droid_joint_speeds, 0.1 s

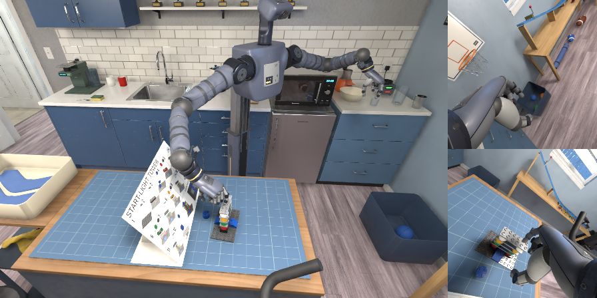R joints -7 72 8 62 110 -70 -75, 410 -632 165, 0 0 -100, 79 61 0, 45, tips 15 5 121, 15 88 123, 6 44 74, -10 40 66, -22 39 60. L joints 34 70 -17 118 56 -88 44, 501 400 347, 0 0 -100, -97 -25 0, 27, tips 15 -18 124, 15 -75 126, 6 -43 74, -10 -40 66, -21 -39 60. Torso joints 904. Base. Camera 887 -978 819, -63 52 -57, 64 77 -1

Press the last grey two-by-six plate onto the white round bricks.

[-1.44, 0.07, 1.09, 0.78, 0.16, 0.31, 0.30, 0.53, 0.000, 0.000, 0.000, 0.000, 0.000, 0.000, 0.000, 0.000, 0.000, 0.000, 0.000, 0.000, 0.000, 0.000, 0.000, -0.03, 0.03, 0.02, 0.02, 0.01, 0.01, 0.01, 0.72, 0.000, 0.000, 0.000, 0.000, 0.000, 0.000, 0.000, 0.000, 0.000, 0.000, 0.000, 0.000, 0.000, 0.000, 0.000, 0.000, 0.000, 0.000, 0.00]
